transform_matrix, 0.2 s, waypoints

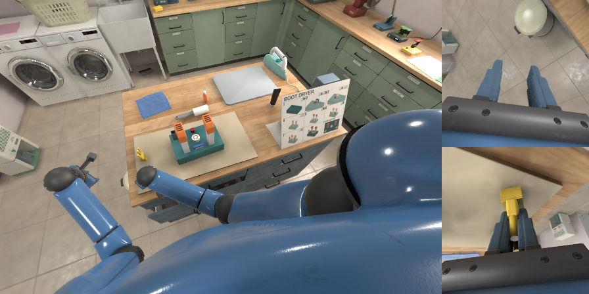R 501 198 942, 42 26 -87, -52 85 0, 14. L 544 399 1036, 47 19 -86, -70 -53 -49, 40. Base. Camera 94 -25 1710, 49 -19 -85, -36 -93 0
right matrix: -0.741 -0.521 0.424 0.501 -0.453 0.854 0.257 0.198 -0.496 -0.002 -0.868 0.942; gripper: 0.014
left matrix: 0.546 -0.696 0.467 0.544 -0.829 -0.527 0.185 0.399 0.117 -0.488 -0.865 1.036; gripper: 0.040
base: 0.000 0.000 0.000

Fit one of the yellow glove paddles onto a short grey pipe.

right matrix: -0.741 -0.521 0.424 0.501 -0.453 0.854 0.257 0.198 -0.496 -0.002 -0.868 0.947; gripper: 0.001
left matrix: 0.546 -0.696 0.467 0.544 -0.829 -0.527 0.186 0.398 0.117 -0.488 -0.865 1.036
